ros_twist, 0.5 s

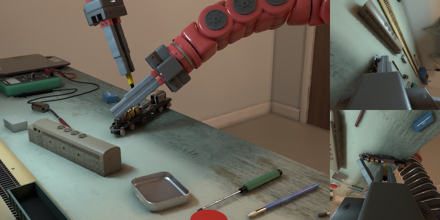R 593 -255 956, -15 28 -95, -87 -50 -1, 10. L 654 -185 899, 79 -22 -57, 43 -45 78, 0. Camera 991 447 1140, -54 -78 -32, -82 58 -3

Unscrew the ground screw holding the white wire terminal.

right_twist: {linear: {x: -0.005, y: 0.008, z: -0.006}, angular: {x: 0.00, y: 0.00, z: 0.00}}
right_gripper: {position: 0.001}
left_twist: {linear: {x: 0.000, y: 0.000, z: 0.000}, angular: {x: 0.00, y: 0.00, z: 0.00}}
left_gripper: {position: 0.000}
